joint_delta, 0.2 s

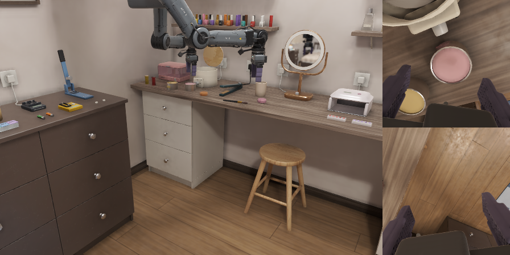R joints 27 -14 -26 62 6 -93 23, 534 16 209, 0 0 -100, 0 -100 0, 94. L joints -5 0 66 91 -47 -86 1, 208 570 123, -1 5 -100, 33 -94 -5, 94. Torso joints 647. Base. Camera 145 -1602 578, 3 93 -37, 100 -3 0

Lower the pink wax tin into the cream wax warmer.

L515493527479498502493500 B500500500
